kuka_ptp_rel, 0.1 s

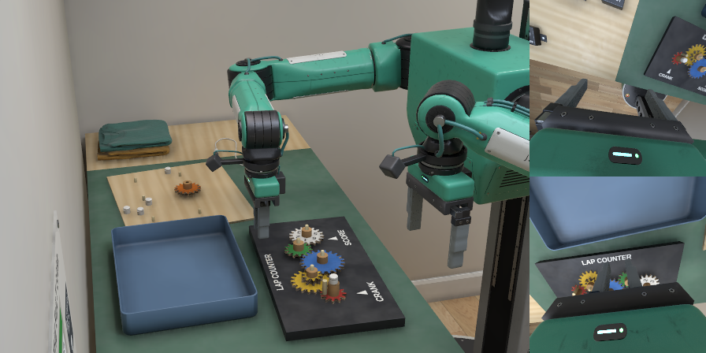R joints 86 14 -84 92 -95 95 -95, 564 34 905, 1 0 -100, -12 -99 0, 28. L joints 116 81 -92 121 106 -108 42, 419 425 1058, 0 0 -100, 0 -100 0, 110. Torso joints 554. Base. Camera 982 1292 1630, -29 -86 -42, -95 33 -1

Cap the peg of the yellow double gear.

R: PTP_REL {A1 0.09, A2 2.18, A3 0.14, A4 -0.28, A5 0.12, A6 -0.04, A7 -2.45}
